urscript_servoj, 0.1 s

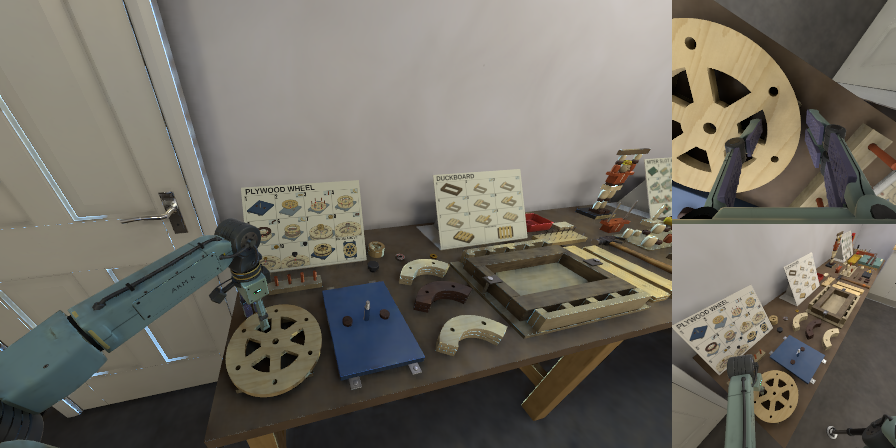R joints -68 98 83 111 -100 -94 17, 675 96 33, 0 0 -100, 87 50 0, 56. Torso joints 578. Base. Camera 245 -19 534, 85 -19 -49, -21 -98 0
servoj([-1.1893, 1.7020, 1.4453, 1.9321, -1.7404, -1.6421, 0.2893])
rq_move(137)
set_torso([0.578])
set_base([0.000, 0.000, 0.0000])

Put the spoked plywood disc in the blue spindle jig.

servoj([-1.1892, 1.7026, 1.4440, 1.9314, -1.7417, -1.6429, 0.2895])
rq_move(190)
set_base([0.000, 0.000, -0.0001])
